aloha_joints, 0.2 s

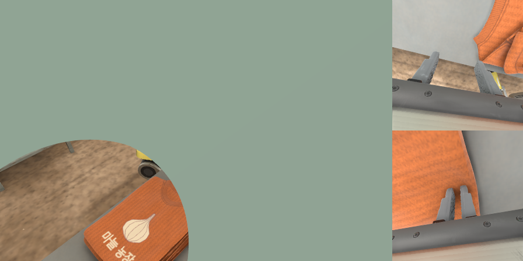R joints 131 45 -126 137 -73 66 114, 295 -159 17, 1 1 -100, -57 -82 -2, 12. L joints 116 48 -99 111 -75 96 27, 406 200 103, 6 7 -100, -57 -82 -9, 64. Torso joints 241. Base. Camera 311 -1092 750, -14 82 -56, 99 12 -8
[2.020, 0.834, -1.722, 1.932, -1.310, 1.677, 0.475, 0.58, 2.292, 0.784, -2.206, 2.387, -1.280, 1.157, 1.991, 0.11, 0.241, 0.000, 0.000, 0.000]

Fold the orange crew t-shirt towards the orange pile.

[2.020, 0.833, -1.722, 1.931, -1.310, 1.678, 0.474, 0.58, 2.286, 0.882, -2.203, 2.436, -1.313, 1.213, 1.973, 0.11, 0.240, 0.000, 0.000, 0.000]
